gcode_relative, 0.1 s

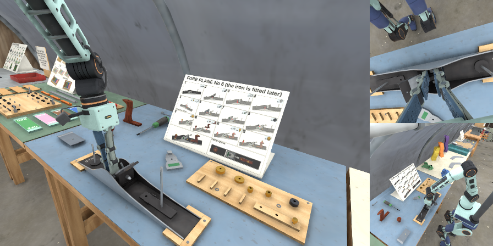R 365 191 65, 1 -19 -98, 0 98 -19, 15. Base. Camera 99 -257 423, 74 53 -41, 60 -80 4

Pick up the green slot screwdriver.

G91 G1 X-0.2 Y2.5 Z17.8
